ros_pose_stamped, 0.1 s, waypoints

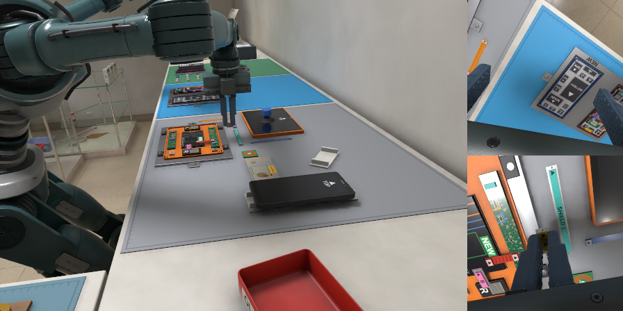R 445 -210 904, 0 1 -100, 94 -35 0, 8. L 402 111 1078, 0 0 -100, 0 100 0, 110. Base. Camera 98 -934 1179, 40 82 -42, 89 -46 -6
right_pose: {position: {x: 0.4448, y: -0.2100, z: 0.9043}, orientation: {x: -0.822, y: -0.569, z: -0.001, w: 0.003}}
right_gripper: {position: 0.0078}
left_pose: {position: {x: 0.4015, y: 0.1109, z: 1.0782}, orientation: {x: 0.000, y: 1.000, z: 0.000, w: 0.000}}
left_gripper: {position: 0.1100}
base: {forward: 0.0000, left: 0.0000, turn_left: 0.000}

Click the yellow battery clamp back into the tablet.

right_pose: {position: {x: 0.3929, y: -0.1345, z: 0.9015}, orientation: {x: -0.826, y: -0.564, z: -0.003, w: 0.006}}
right_gripper: {position: 0.0000}
left_pose: {position: {x: 0.4017, y: 0.1111, z: 1.0777}, orientation: {x: -0.001, y: 1.000, z: 0.000, w: 0.000}}
base: {forward: 0.0009, left: 0.0002, turn_left: 0.001}
